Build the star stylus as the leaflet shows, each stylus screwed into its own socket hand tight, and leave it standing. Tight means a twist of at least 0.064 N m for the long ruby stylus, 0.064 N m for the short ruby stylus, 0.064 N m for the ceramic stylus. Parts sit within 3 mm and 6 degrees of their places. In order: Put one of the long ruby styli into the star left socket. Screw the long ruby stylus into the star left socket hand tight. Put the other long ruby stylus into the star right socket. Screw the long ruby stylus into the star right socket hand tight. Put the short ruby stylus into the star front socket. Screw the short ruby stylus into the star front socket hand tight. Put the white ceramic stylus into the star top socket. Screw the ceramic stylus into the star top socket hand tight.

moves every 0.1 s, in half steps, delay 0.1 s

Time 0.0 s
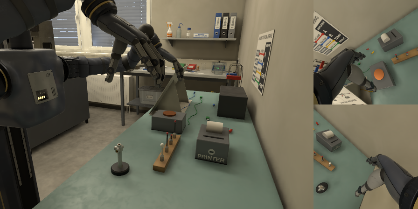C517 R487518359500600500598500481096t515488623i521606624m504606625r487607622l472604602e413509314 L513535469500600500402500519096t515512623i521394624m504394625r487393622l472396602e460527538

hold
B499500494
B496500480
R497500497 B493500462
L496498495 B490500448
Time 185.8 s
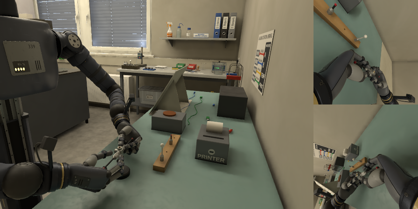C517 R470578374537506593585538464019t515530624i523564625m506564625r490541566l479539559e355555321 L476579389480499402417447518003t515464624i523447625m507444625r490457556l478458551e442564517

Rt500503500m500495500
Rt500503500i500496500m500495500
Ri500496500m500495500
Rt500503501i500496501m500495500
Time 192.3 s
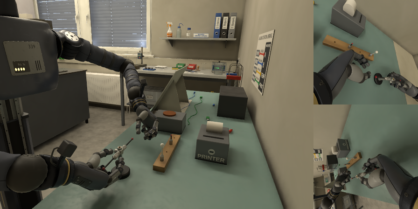C517 R471579374532500595567571478022t515528624i524565625m506565625r490540566l478539560e366536311 L490578413471541413409461513016t515468624i524438625m507437625r490460565l479461559e460529533

L540490505546520472500t500502501m500499501
L540490505546520472500
L540490505546518472500
L540492505545518470500
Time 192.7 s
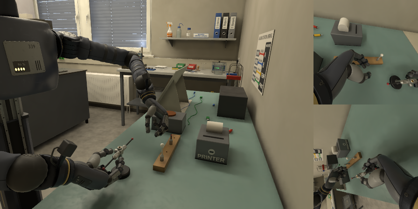C517 R471578374532500595567571478022t515528624i524565625m506565625r490540566l478539560e366536311 L499577417472573438404477516018t515470624i524437625m506437626r490460566l479461559e467519526

L538494506545518470500
L537494505545518470500
L537494505544516473500
L532496505539514476500
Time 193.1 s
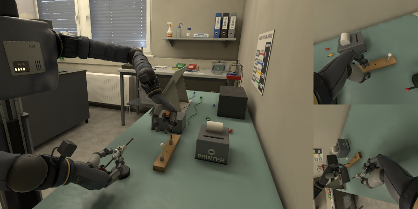C517 R471578374532500595567571478022t515528624i524565625m506565625r490540566l478539560e366536311 L508577419484594470403491524018t515470624i524437625m506437626r490460566l479461559e472515517

L526498501532512480500
L517498502522508486500
L511498503513506490500
L505500502508504493500
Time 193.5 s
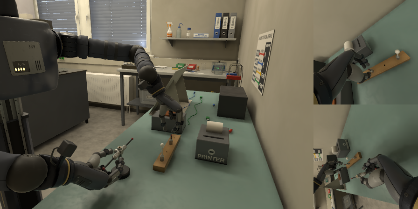C517 R471579374532500595567571478022t515528624i524565625m506565625r490540566l478539560e366536311 L515576421497600495405499531018t515470624i524437625m506437626r490460566l479461559e476512509

L503500501505502497500e503490494
hold
hold
L500500500
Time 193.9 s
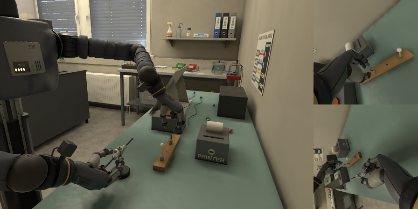C517 R471579374532500595567571478022t515528624i524565625m506565625r490540566l478539560e366536311 L516576422500600500406500533018t515470624i524437625m506437626r490460566l479461559e476511508

L500500500
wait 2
L499520498
R500498500500498500500t500504500i500497500m500496500 L499540498
R502498499t500505500i500496500m500495500 L500546500
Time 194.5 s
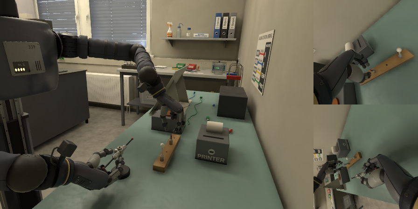C517 R471578374532500595567571478022t515528624i524565625m506565625r490540566l478539560e366536311 L516578421500600500406500533018t515470624i524437625m506437626r490460566l479461559e476511507

R502498499500498500500m500495500 L500544500t500495500i500503500m500505499
Rt500504500i500496500m500495500 L500536500i500504500m500506499
Rt500504500i500496500m500495500 L500526500t500495500i500504500m500506500
Ri500496500m500495500 L500514500t500495500i500504500m500505500
